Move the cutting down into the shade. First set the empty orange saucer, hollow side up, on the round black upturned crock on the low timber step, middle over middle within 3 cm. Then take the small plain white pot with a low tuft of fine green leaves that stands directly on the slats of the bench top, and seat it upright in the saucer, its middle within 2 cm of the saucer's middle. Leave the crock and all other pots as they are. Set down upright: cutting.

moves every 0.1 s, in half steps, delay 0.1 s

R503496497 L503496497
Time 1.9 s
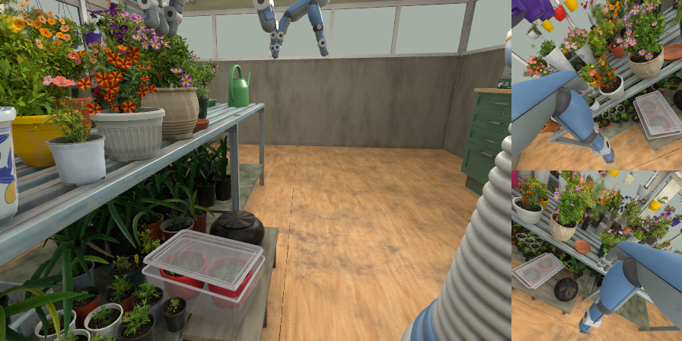C517 R538474536500600500401500515154t526483696i537667699m507668700r478668694e621311526 L480477384500600500599500484154t526517696i537333698m507332700r478331694e565320339

R503498497 L503500495
R501502497e491520505 L503504495e498520520
R501510497e491528505 L503512497e497528518
R501520497e493536504 L505522496e497536516
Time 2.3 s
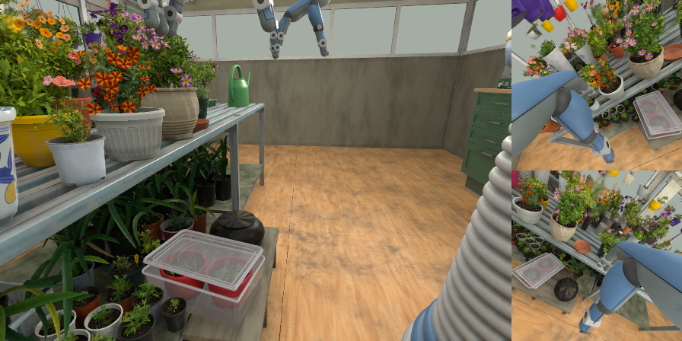C517 R538474536500600500401500515154t526483696i537667699m507668700r478668694e621311526 L480477384500600500599500484154t526517696i537333698m507332700r478331694e565320339

R503528497e493546504 L505532496e499546517
R503536497e493554504 L503540495e500554519
R503544497e493562504 L503548495e500562519
R501552497e491570505 L503554495e497568518
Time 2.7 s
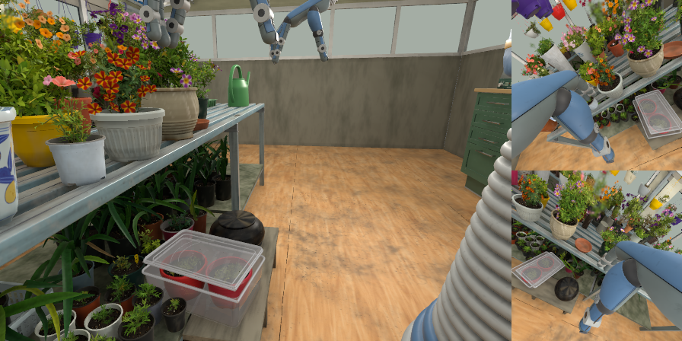C517 R538480536500600500401500515154t526483696i537667699m507668700r478668694e621315526 L480483384500600500599500485154t526517696i537333698m507332700r478331694e565325339

R501560497e487576506 L503562497e495574516
R501562497e487576506 L503564497e494576514
R501560497e489576506 L503562497e495576516
R501558497e491574505 L503560495e497574516
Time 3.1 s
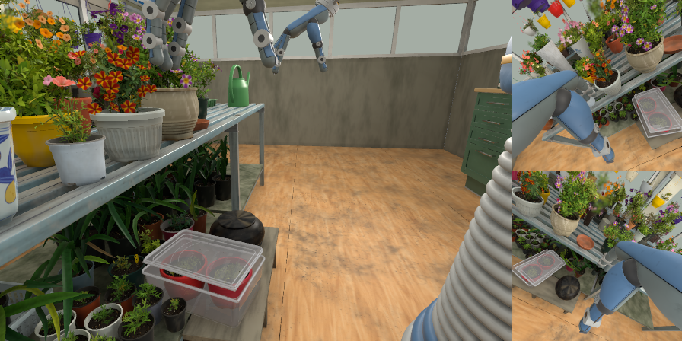C517 R538490536501600500401501515154t526483696i537667699m507668700r478668694e621325527 L480493384500600500599500484154t526517696i537333698m507332700r478331694e564334339

R503558497e491574505 L503558495e497572516
R503552497e493570504 L503554495e499570517
R503556497e491572505 L503558495e497572518
R501552497e493570504 L503554497e500568519
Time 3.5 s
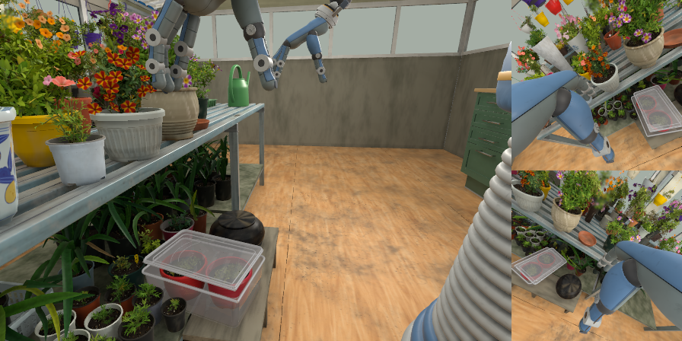C517 R538499536500600500401500515154t526483696i537667699m507668700r478668694e620334527 L480502384500600500599500485154t526517696i537333698m507332700r478331694e564344338

R501554497e491572505 L503556497e498570520
R501552497e493568504 L503554497e499568517
R503550497e493568504 L503552495e500566519
R503550497e493566504 L503552495e499566517
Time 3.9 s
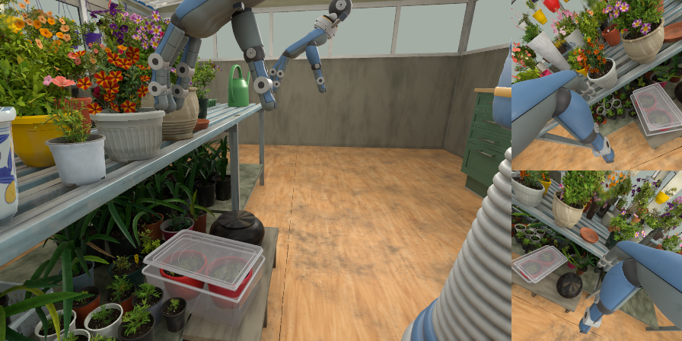C517 R538509536500600500401500515154t526483696i537667699m507668700r478668694e620343527 L480511384500600500599500485154t526517696i537333698m507332700r478331694e564353338

R503548497e493566504 L503550497e499564517
R501548497e493566504 L503552497e499566517
R501550497e493568504 L503552497e499566517
R501554497e491570505 L503556497e499570517
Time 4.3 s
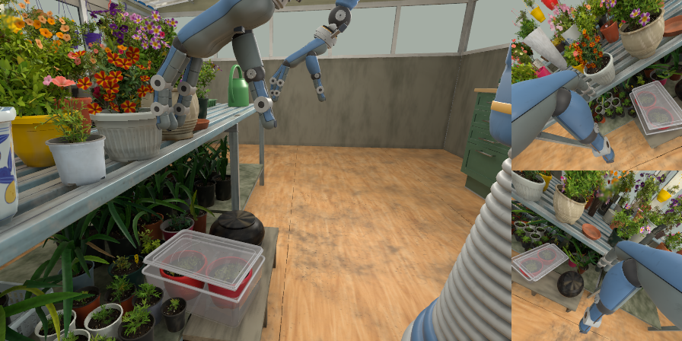C517 R538516536500600500401500515154t526483696i537667699m507668700r478668694e620352527 L480519384500600500599500485154t526517696i537333698m507332700r478331694e564362338

R501554497e493570504 L503556497e499568517
R501554497e493570504 L503556497e499568517
R501552497e493568504 L503554495e499568517
R503550497e493566504 L503552495e499566517
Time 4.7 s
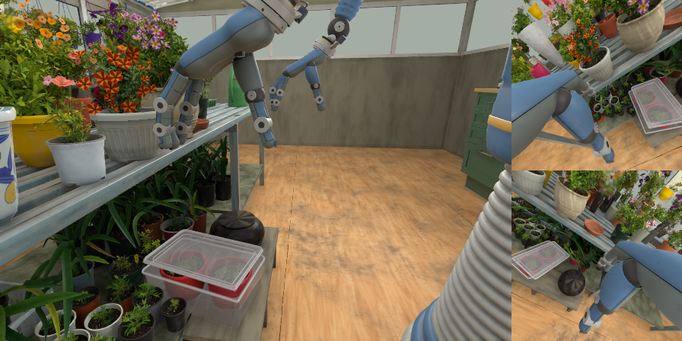C517 R538526536500600500401500515154t526483696i537667699m507668700r478668694e620361527 L480529384500600500599500485154t526517696i537333698m507332700r478331694e564371339

R503550497e492566502 L503552495e499564517
R503548497e492566502 L503550497e499564517
R501550497e493566504 L503552497e499566517
R502552499e493568504 L503554497e498568515
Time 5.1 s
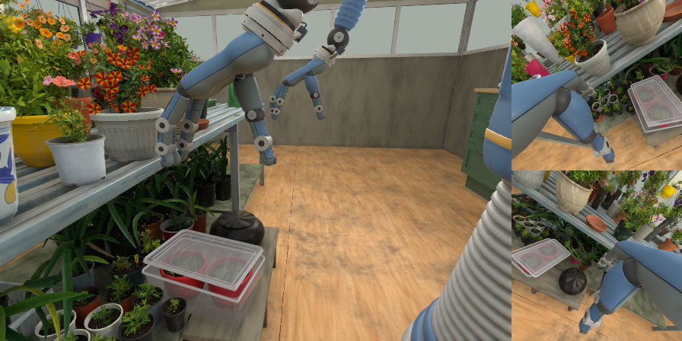C517 R538535536500600500401500515154t526483696i537667699m507668700r478668694e620369527 L480538384500600500599500485154t526517696i537333698m507332700r478331694e564379339

R502552499e493568504 L503554497e499566517
R502554499e493570504 L503556497e498568515
R501554497e493570504 L503554497e498568515
R501554497e493570504 L503556497e498568515
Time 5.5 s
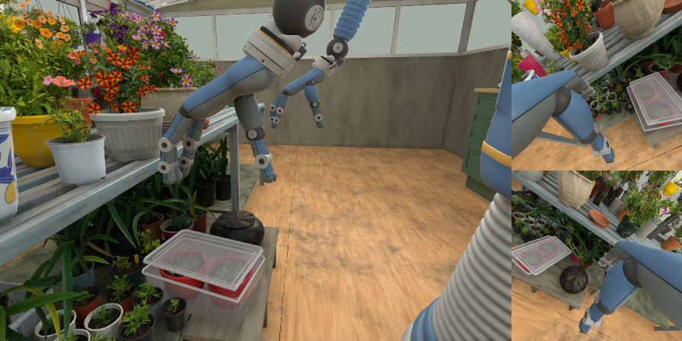C517 R538544536500600500401500515154t526483696i537667699m507668700r478668694e620378527 L480546384500600500599500485154t526517696i537333698m507332700r478331694e564388339

R501552497e493568504 L503554497e498568515
R501550497e493566504 L501554497e498568515
R501550497e493566504 L501552497e498566515
R501548497e494564502 L501550497e498564515
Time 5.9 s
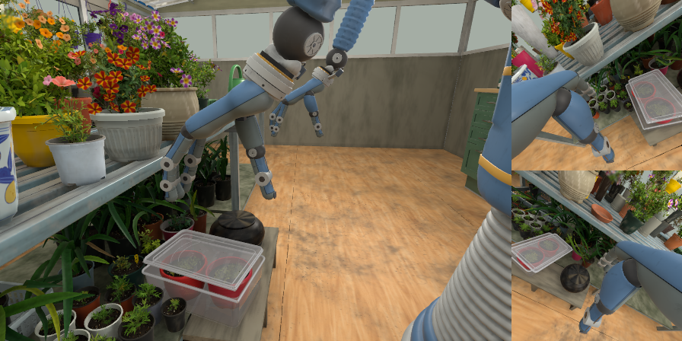C517 R538552536500600500401500515154t526483696i537667699m507668700r478668694e620387527 L480555384500600500599500485154t526517696i537333698m507332700r478331694e564397339

R503552497e492566502 L503552497e498566515
R501550497e494566502 L503552497e500566515
R503552497e495568504 L503554497e498568515
R501552497e495568504 L503554497e498568515
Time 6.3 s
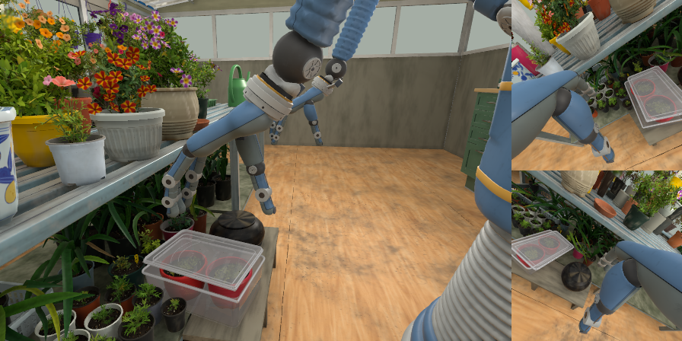C517 R538560536500600500401500515154t526483696i537667699m507668700r478668694e620396527 L480563384500600500599500485154t526517696i537333698m507332700r478331694e564406339

R502550499e495568504 L503552497e498566515
R502548499e497564503 L501548497e501562516
R502540499e499560503 L501542497e504558520
R501532497e499552503 L501534497e504550520
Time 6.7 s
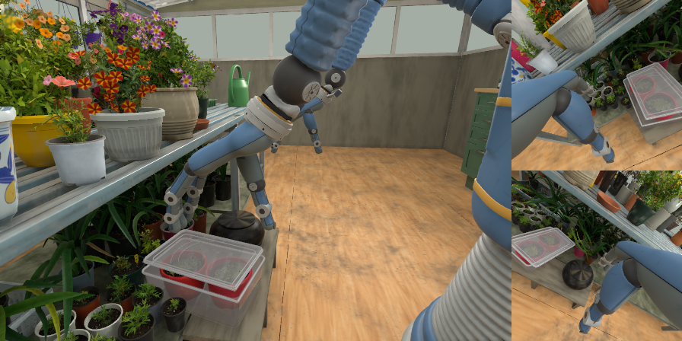C517 R538570536500600500401500515154t526483696i537667699m507668700r478668694e620405527 L480572384500600500599500485154t526517696i537333698m507332700r478331694e564415339

R501522497e497540503 L503526497e503540518
R501514497e495530504 L503516497e501530516
Le498520515
hold
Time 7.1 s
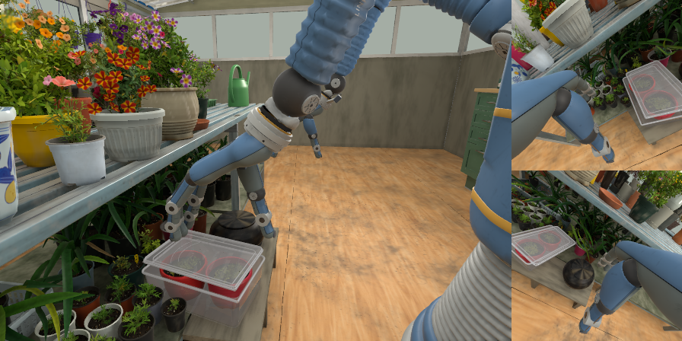C517 R538574536500600500401500515154t526483696i537667699m507668700r478668694e621410526 L480577384500600500599500485154t526517696i537333698m507332700r478331694e565420339

hold
hold
R491486490
R476470483
R453446471
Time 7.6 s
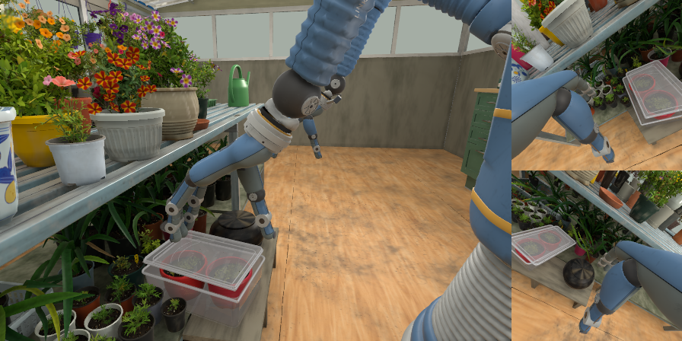C517 R537574536500600500401500515154t526483696i537667699m507668700r478668694e621411526 L480577384500600500599500485154t526517696i537333698m507332700r478331694e565420339

R435428460
R421414449503502501500
R415406443
R410400440501504502500
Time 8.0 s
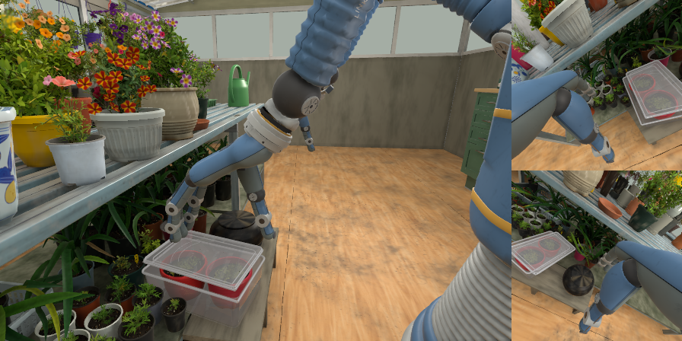C517 R527563530500600500401500516154t526483696i537667699m507668700r478668694e619406519 L480577384500600500599500485154t526517696i537333698m507332700r478331694e565420339

R410400440501504502500
R408400441
R408398441501504504500
R404400442
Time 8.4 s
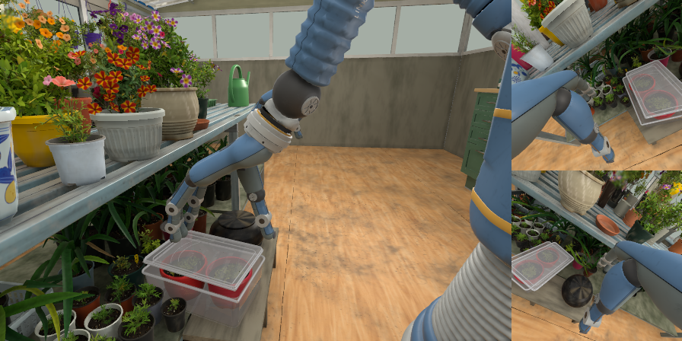C517 R513548521500600500402500518154t526483696i537667698m507668700r478668694e616398506 L480577384500600500599500485154t526517696i537333698m507332700r478331694e565420339

R401404445
R393412452501502504500
R385420461
R376436474501504504500
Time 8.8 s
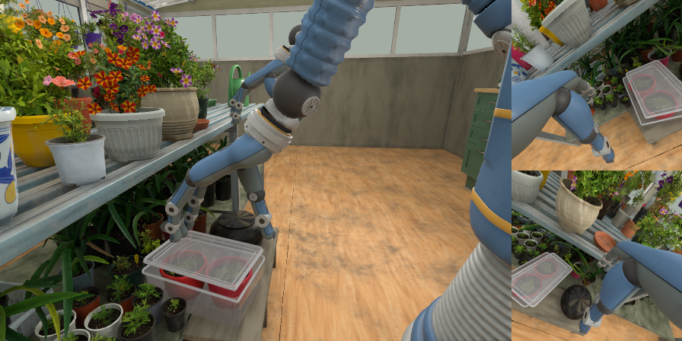C517 R497534513500600501402500520154t526483696i537667698m507668700r478668694e612395496 L480577384500600500599500485154t526517696i537333698m507332700r478331694e565420339

R369452485
R365470498
R368484508
R387492513
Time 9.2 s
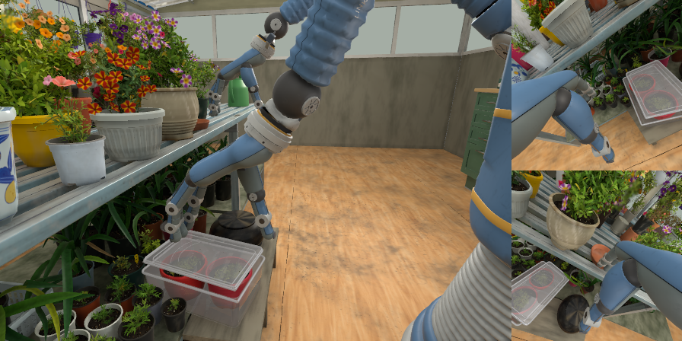C517 R476527510501600501402501521154t526483696i537667698m507668700r478668694e603402491 L480577384500600500599500485154t526517696i537333698m507332700r478331694e565420339

R411496516
R446496509
R475496506
hold
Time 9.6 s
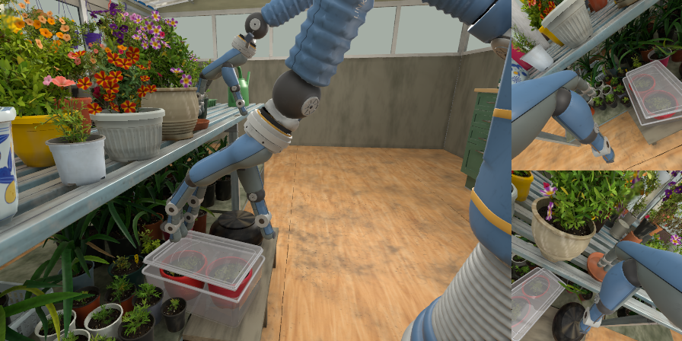C517 R462527512501600500402501521154t526483696i537667698m507668700r478668694e594414492 L480577384500600500599500485154t526517696i537333698m507332700r478331694e565420339

hold
hold
hold
hold
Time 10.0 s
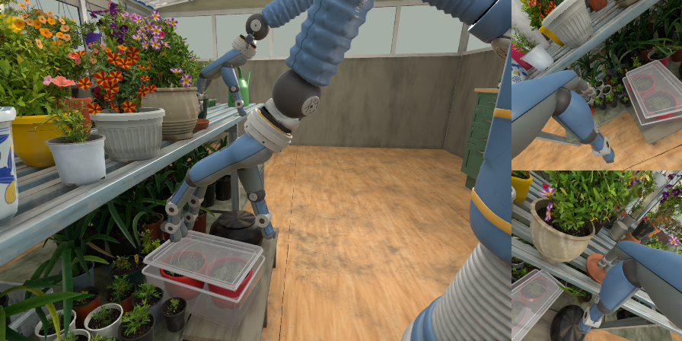C517 R461527513499600501402499521154t526483696i537667698m507668700r478668694e594414492 L480577384500600500599500485154t526517696i537333698m507332700r478331694e565420339

hold
R501492497
hold
R503492497
R503494497
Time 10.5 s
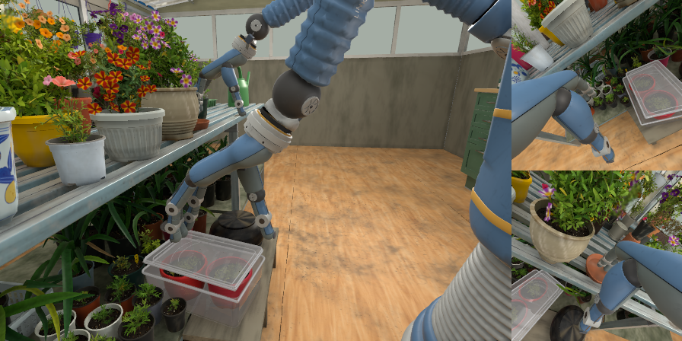C517 R461526513499600501402498521154t526483696i537667698m507668700r478668694e594414492 L480577384500600500599500485154t526517696i537333698m507332700r478331694e565420339

hold
hold
R501508497
R501522497
R503538497
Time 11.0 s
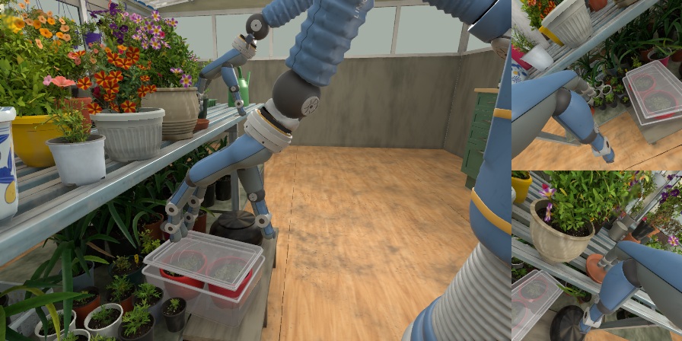C517 R461527513499600501402498521154t526483696i537667698m507668700r478668694e594414492 L480577384500600500599500485154t526517696i537333698m507332700r478331694e565420339

R505546496
R512544492
R519534488
R529518480
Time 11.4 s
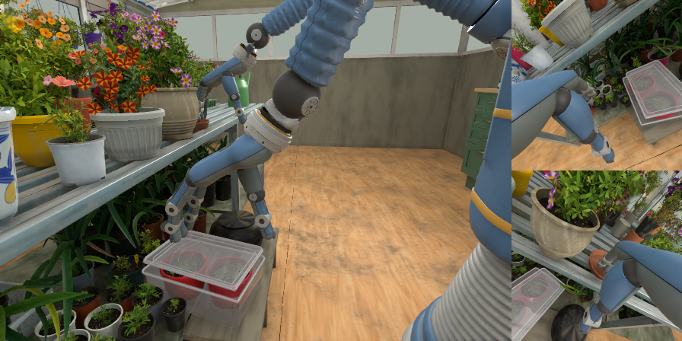C517 R462534512499600501402499521154t526483696i537667698m507668700r478668694e592417492 L480577384500600500599500485154t526517696i537333698m507332700r478331694e565420339

R539506477
R542498474500500500500
R546496473
R545496471
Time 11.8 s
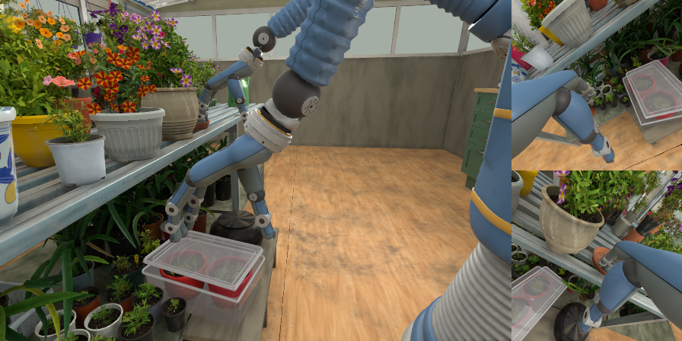C517 R467536509497600501402497521154t526483696i536670697m507668700r478668694e594413490 L480577384500600500599500485154t526517696i537333698m507332700r478331694e565420339

R545498471i501496501
R540498475i501496502
R533498479i501495502
R526498483
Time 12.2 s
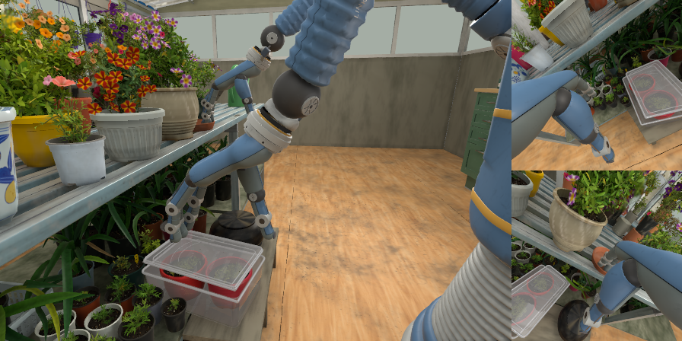C517 R473536506497600501402497522154t526483696i536670697m507668700r478669693e597407487 L480577384500600500599500485154t526517696i537333698m507332700r478331694e565420339

R520496485i501494502
R513482489i501493503
R501464496r500499500
R475444508i502493502
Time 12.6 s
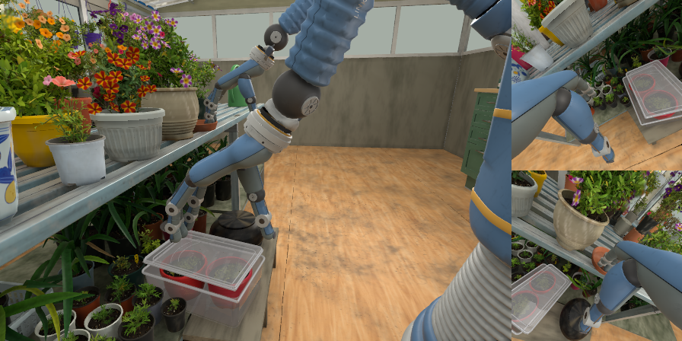C517 R476535504498600501402497522154t526483696i537669698m507668700r478669694e598405485 L480577384500600500599500485154t526517696i537333698m507332700r478331694e565420339

R443436518
R407450531i500503499
R383472535i499510497
R379490536
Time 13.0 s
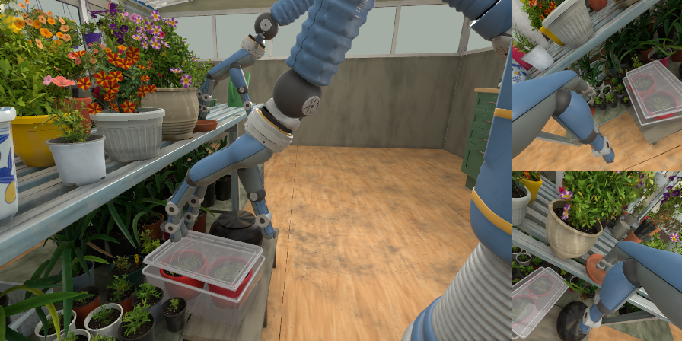C517 R466527507500600501402499521154t526482696i538659701m507668700r478668694e597407487 L481577384500600500599500485154t526517696i537333698m507332700r478331694e565420339

R387498533
R403498531
R418496526
R440496517
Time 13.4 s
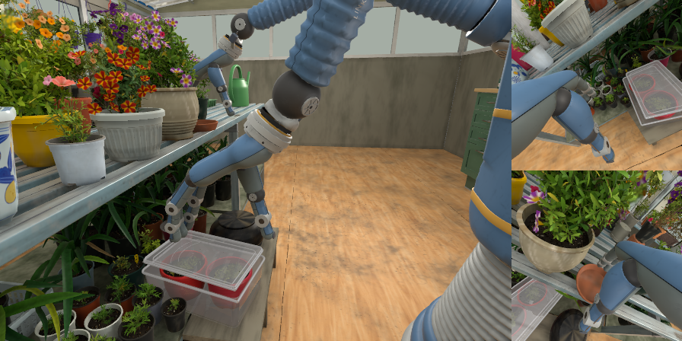C517 R450527512502600500402502521154t526482696i537667699m507668700r478668693e586427490 L480577384500600500599500485154t526517696i537333698m507332700r478331694e565420339

R465498509
hold
hold
hold
